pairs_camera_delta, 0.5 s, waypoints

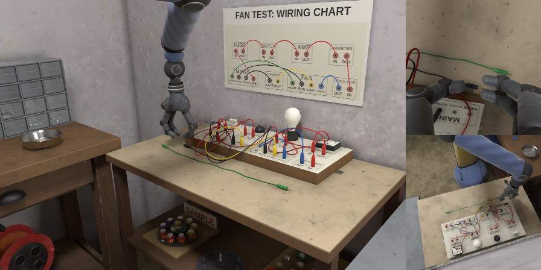R -86 8 1371, 7 95 31, -77 -15 62, 30, tips 0 -27 158, 15 25 160, -15 26 160. Base. Camera 496, -4 -95 -32

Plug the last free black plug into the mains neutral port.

position x=+30 y=+33 z=+4 grip=+1 index index_x=+0 index_y=+1 index_z=+0 middle middle_x=+0 middle_y=+0 middle_z=+0 | base forward=+0 left=+0 turn_left=+0.0
